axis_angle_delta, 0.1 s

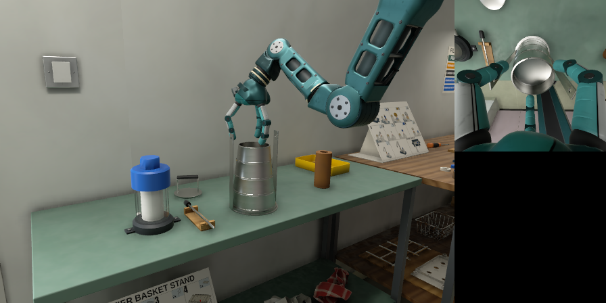R 471 -158 213, 5 -1 -100, -89 -45 -4, 87, tips 0 -50 153, 45 26 152, -45 26 152. Base. Camera 162 677 363, 41 -89 -22, -91 -42 0

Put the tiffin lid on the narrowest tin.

position: 4.1 -0.2 2.7; rotation: -0.24 -0.95 -0.21 8.2; gripper: 7.1; thumb: 0.0 0.4 0.0; index: -1.0 -0.6 0.0; middle: 1.0 -0.6 0.0
base: 0.0 0.0 0.0
